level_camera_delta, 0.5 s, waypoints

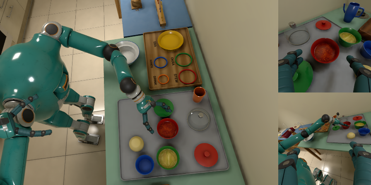R -440 637 252, 71 50 50, 39 30 -87, 126, tips 0 -75 146, 12 74 147, -12 74 147. L 13 871 296, 57 67 -47, -63 -1 -78, 116, tips 0 67 145, 12 -66 146, -12 -66 146. Base. Camera 1761, -9 88 46, 100 10 0

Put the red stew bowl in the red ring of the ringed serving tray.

R500500500 L523532481499501500501t500500500i500500500m500500500
